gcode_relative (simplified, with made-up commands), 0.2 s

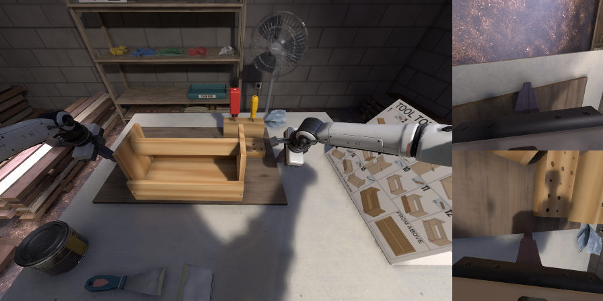R 652 -222 16, 45 4 -89, 89 -10 44, 0. L 656 463 17, 35 -8 -93, 94 9 34, 0. Base. Head 0 43. Camera 151 0 532, 73 0 -68, 0 -100 0

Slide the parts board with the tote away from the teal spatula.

T1 G91 G1 X2.9 Y0.2 Z0.0 A0.0 B0.0 C0.0 S0.1
T2 G91 G1 X2.0 Y0.2 Z0.0
